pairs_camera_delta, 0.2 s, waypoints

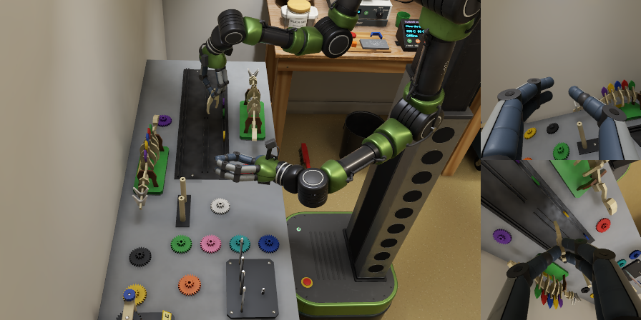R -87 -219 1436, -2 81 59, 81 36 -46, 0, tips 0 -7 144, 12 9 146, -12 10 146. L -49 7 1128, -99 -13 -11, -4 -44 90, 22, tips 0 20 145, 12 -19 147, -12 -19 147. Base. Camera 1945, 5 -69 -72

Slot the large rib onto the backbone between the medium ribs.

R: position x=+59 y=-43 z=+10 rotation rx=-1.9 ry=+16.5 rz=+15.2 grip=+1 thumb thumb_x=+0 thumb_y=+18 thumb_z=-10 index index_x=+0 index_y=-16 index_z=-7 middle middle_x=+0 middle_y=-16 middle_z=-7 | L: position x=+0 y=+0 z=+0 grip=-1 thumb thumb_x=+0 thumb_y=+0 thumb_z=+0 index index_x=+0 index_y=+0 index_z=+0 middle middle_x=+0 middle_y=+0 middle_z=+0 | base forward=+0 left=+0 turn_left=+0.0
